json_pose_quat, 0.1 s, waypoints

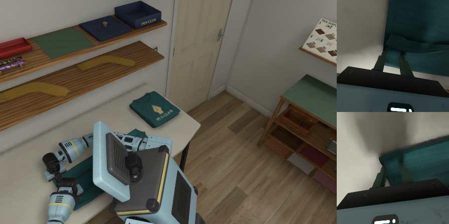R 626 -74 23, 0 0 -100, -61 -79 0, 35. L 474 38 23, 0 -1 -100, -62 -78 1, 35. Base. Camera -44 642 1456, 5 -71 -70, -99 -15 8
{"right": {"position": [0.626, -0.074, 0.023], "rotation": [0.002, -0.947, 0.322, 0.001], "gripper": 0.035}, "left": {"position": [0.474, 0.038, 0.023], "rotation": [0.004, 0.945, -0.328, 0.001], "gripper": 0.035}, "base": [0.000, 0.000, 0.000]}

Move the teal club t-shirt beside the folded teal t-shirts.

{"right": {"position": [0.626, -0.075, 0.023], "rotation": [0.002, -0.945, 0.326, 0.004]}, "left": {"position": [0.473, 0.038, 0.023], "rotation": [0.000, 0.944, -0.330, 0.000]}}
